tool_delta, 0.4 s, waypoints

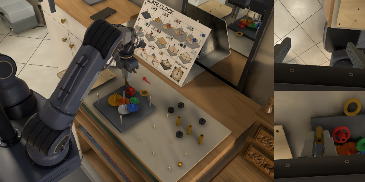R -39 824 897, 0 100 0, 66 -1 -76, 15. L -392 576 1096, 0 100 0, 65 0 -76, 110. Base. Camera 914, 1 71 70, 100 -1 0

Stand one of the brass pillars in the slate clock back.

R500501522501500499515 L500501500500500500500 B500500500
